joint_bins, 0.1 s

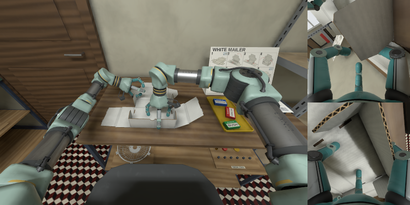R joints 95 13 -98 85 -110 104 99, 493 -19 21, -13 1 -99, -48 88 7, 105, tips 0 -59 146, 53 30 146, -53 31 146. L joints 67 18 -38 45 -107 94 81, 679 70 60, 11 -88 -47, -6 46 -88, 42, tips 0 29 133, 25 -15 133, -25 -15 133. Torso joints 250. Base. Head 1 42. Camera 106 1 473, 75 1 -67, 1 -100 0

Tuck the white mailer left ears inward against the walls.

128 128 128 128 128 128 128 186 128 128 128 128 128 128 128 128 128 128 128 128 128 128 128 128 75 128 128 128 128 128 128 128 128 128 128 128 128 128 128 128
